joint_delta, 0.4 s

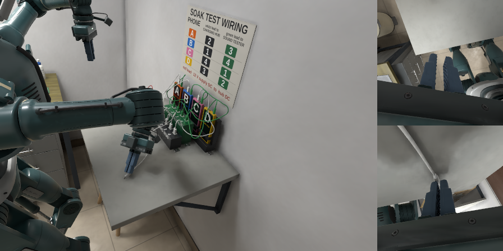R joints 95 13 -126 88 -65 93 -142, 356 -150 28, -48 -45 -76, 51 -84 18, 3. L joints 135 62 -102 124 -60 98 -143, 329 232 312, 7 -3 -100, -43 -90 0, 13. Torso joints 413. Base. Camera 192 -689 606, 49 68 -55, 85 -51 14

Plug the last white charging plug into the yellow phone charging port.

R488500516503492507513504 L500499500499501501500500 B500500500
